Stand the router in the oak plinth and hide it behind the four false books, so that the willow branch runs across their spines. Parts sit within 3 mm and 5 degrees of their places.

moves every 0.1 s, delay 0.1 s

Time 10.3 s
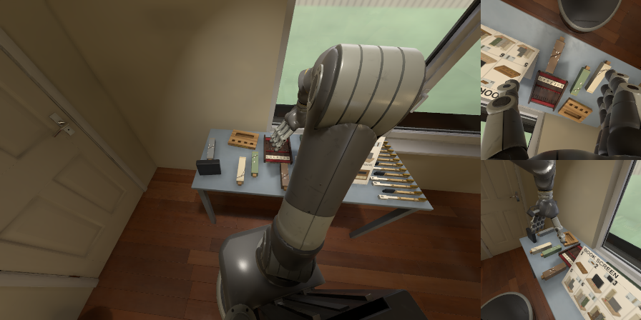C551 R562640389500600500403500475152t500408676i530590678m500590678r470590678e537533300

hold
B501500497
B505500488
B511500475
R501501501 B516499463
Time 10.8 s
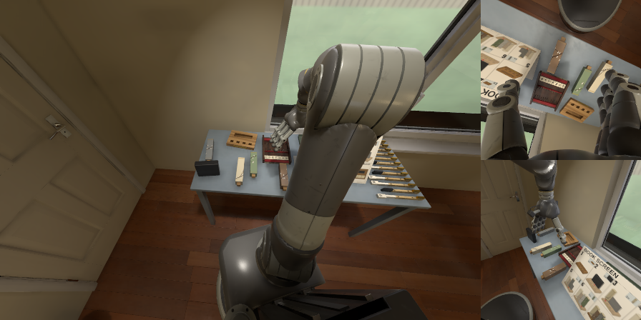C551 R562640389500600500403500475152t500408676i530590678m500590678r470590678e537533301

B521499452
B525499444
R501500500 B528498437
B530498429
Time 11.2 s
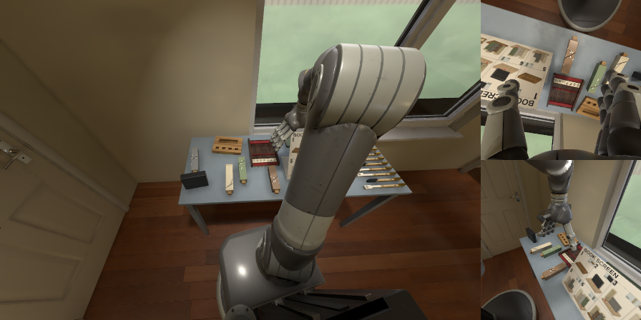C551 R562640389500600500403500475152t500408676i530590678m500590678r470590678e537533301

B532498427
B533498425
B533498424
B532498426
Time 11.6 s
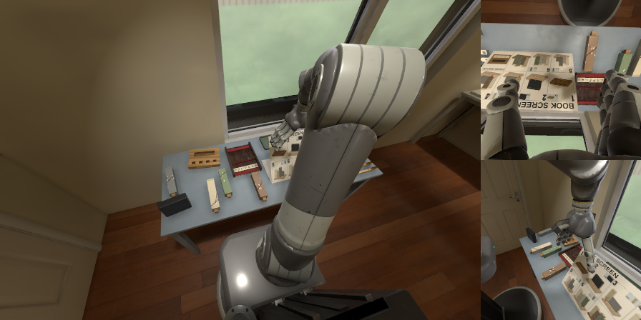C551 R562640388500600500403500475152t500408676i530590678m500590678r470590678e537533300

B530498431
B527498438
B523498446
B519499456
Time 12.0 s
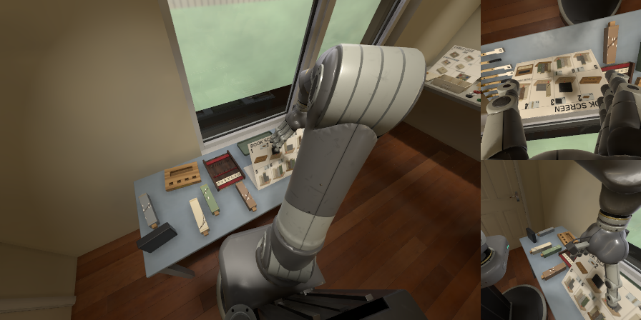C551 R562640388500600500403500475152t500408676i530590678m500590678r470590678e537533300

B515499467
R499499500 B510499478
B505499490
R498500499
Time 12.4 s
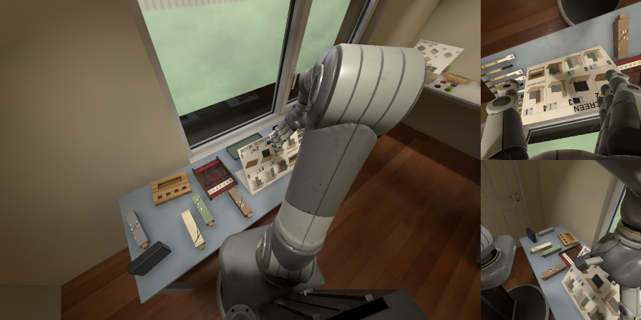C551 R562640388500600500403500475152t500408676i530590678m500590678r470590678e537533300

hold
R500500500
hold
hold
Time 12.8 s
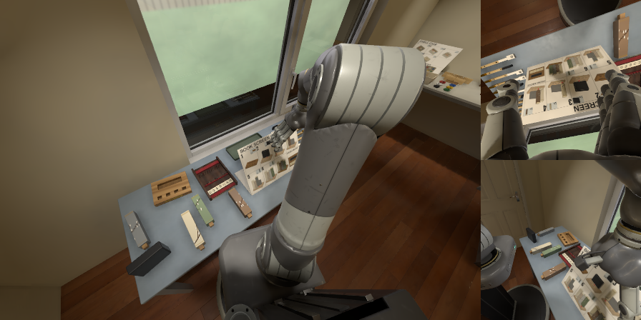C551 R562640389500600500403500475152t500408676i530590678m500590678r470590678e537533300

hold
R490502495500498500500t500506500i500494500m500494500r500494500 B500500500
R478504489500496500500t500512500i500488500m500488500r500488500
R464506483500493500500t500511500i500489500m500489500r500489500
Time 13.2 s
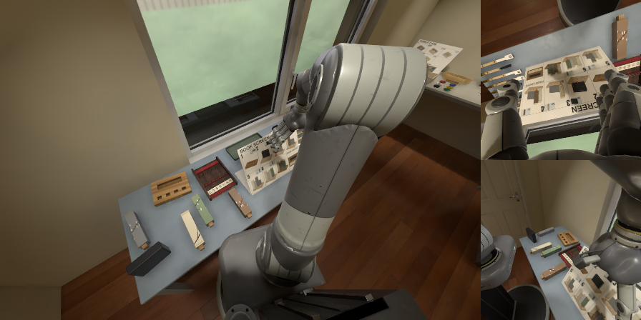C551 R558641387500600500404500473151t500411677i530586679m500586679r470586679e536533299

R454508478500490500500t500509499i500490499m500490499r500490499
R450511475500488500500t500507499i500490499m500490499r500490499
R448513473500487500500t500507500i500489500m500489500r500489500
R448514473500485500500t500507500i500488500m500488500r500488500
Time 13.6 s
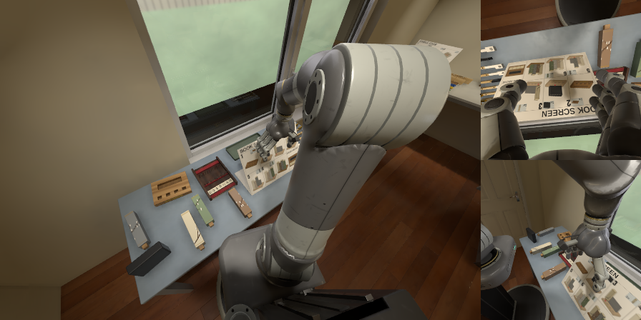C551 R536646376500600500410501456122t500424676i530569678m500569678r470569678e531530289

R449515473500484501500t500507500i500488500m500488500r500488500
R450516472499484501500t500508500i500488500m500488500r500488500
R452516472499484500500t500508499i500488500m500488500r500488500
R452517472500483500500t500509499i500488500m500488500r500488500
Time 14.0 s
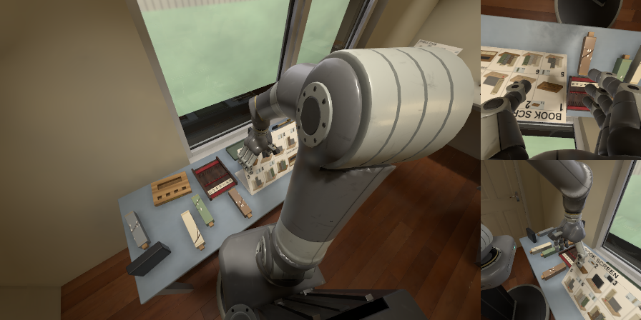C551 R513653364501600500424501435098t500433676i530554678m500554678r470554678e528529283

R453517472500482501500t500510500i500488500m500488500r500488500
R454516471499482501500t500511500i500490500m500490500r500490500
R455516470499482501500t500511500i500495500m500495500r500495500
R455516470500481501500t500511500i500497500m500497500r500497500
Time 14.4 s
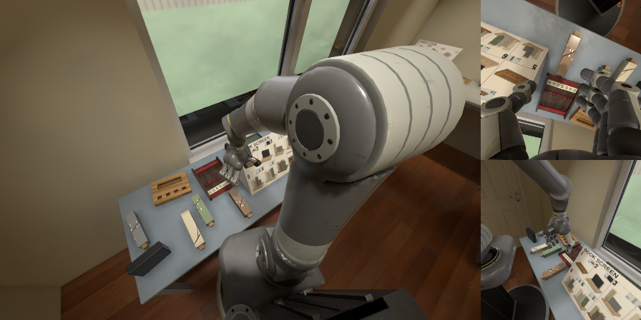C551 R495659352501600500441501419077t500443676i530543678m500543678r470543678e526529281

R455514469500481501500t500512500
R456514468500481501500t500501500i500498500m500498500r500498500
R457514468499481501500t500507499i500494499m500494499r500494499
R457513468499481501500t500501500i500499500m500499500r500499500
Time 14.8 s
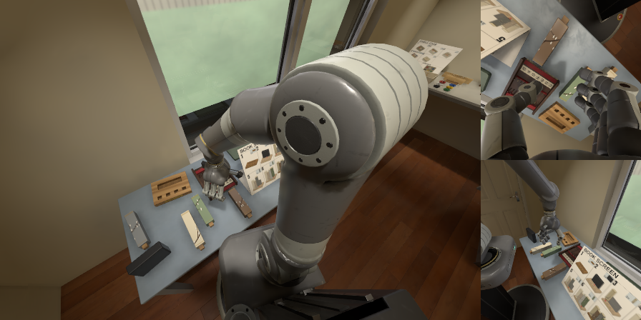C551 R473667337501600500471500404064t500452676i530540678m500540678r470540678e521529284

R456512468500481501500t500509499i500497500m500497500r500497500
R456511466500481501500t500503500i500502500m500502500r500502500
R457510465499481501500i500502500m500502500r500502500
R457509465499481501500
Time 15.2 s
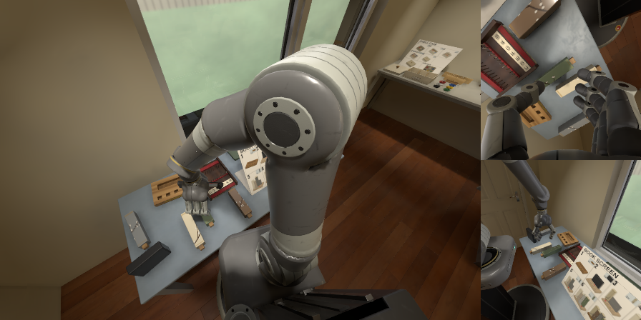C551 R454672322501600500500500400059t500457675i530539678m500539678r470539678e514531290

R458508465500481501500
R457507464500481501500
R457507463499482501500
R458506463499482501500
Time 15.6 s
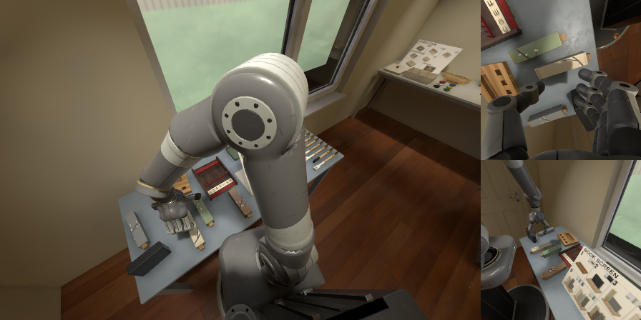C551 R435675306501600500529500404060t500457676i530540678m500540678r470540678e503535296

R458505462500482501500
R458504462500482501500
R458503462500482501500
R460502463500484500500
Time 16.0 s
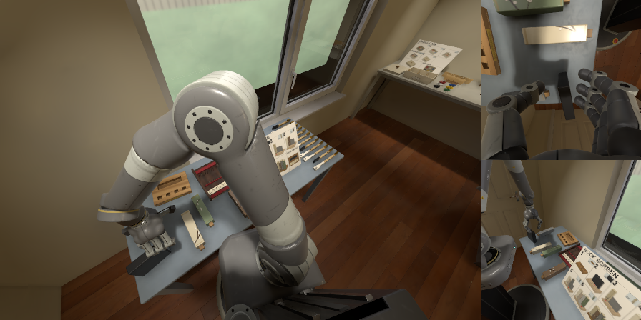C551 R416677289500600500554500416060t500457676i530540678m500540678r470540678e489542298

R464501466500486500500
R473501475500489501500
R484500485499493501500
R493499493499497501500
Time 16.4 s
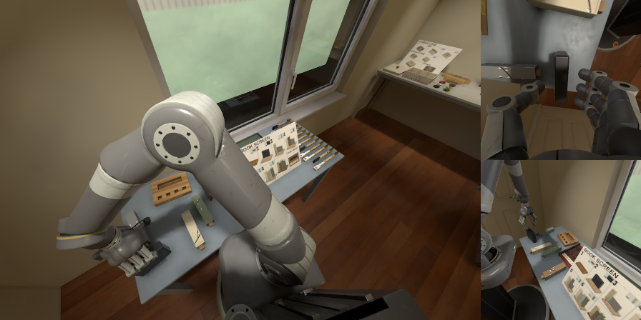C551 R405678278501600500567500426060t500457676i530540678m500540678r470540678e480547298

R498500498500499501500
hold
hold
hold
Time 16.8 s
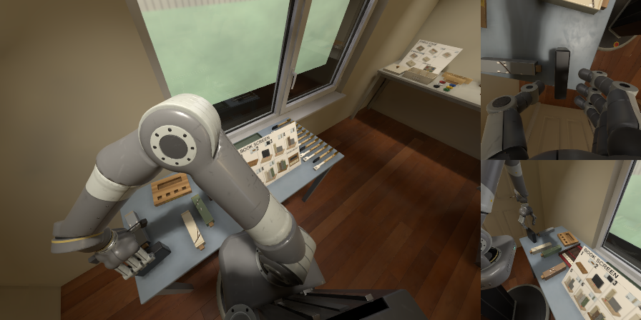C551 R403678277500600500568500427060t500457676i530540678m500540678r470540678e478548298

hold
hold
R502508500t500505500i500495500m500495500r500495500
R503519500
R503528500
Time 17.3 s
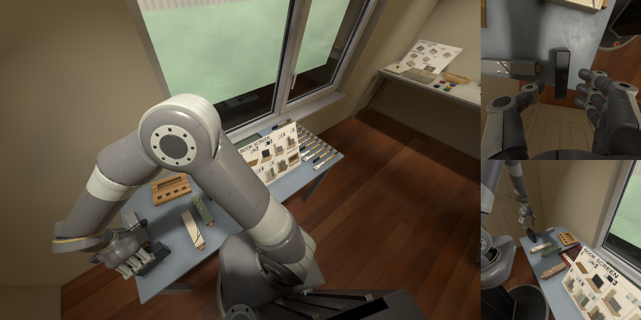C551 R404680277500600500568500427056t500459676i530538678m500538678r470538678e476549299

R501532501i500499500m500499500r500499500
R501529501t500507499i500497500m500497500r500497500
R501524500t500502500i500499500m500499500r500499500
R501519500t500505500i500497500m500497500r500497500
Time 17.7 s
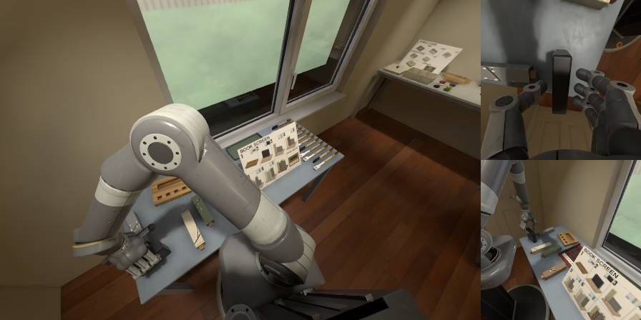C551 R404693277500600500568500427047t500464675i530535678m500535678r470535678e470555300

R500514500t500498500i500501500m500501500r500501500
R500507500
hold
hold
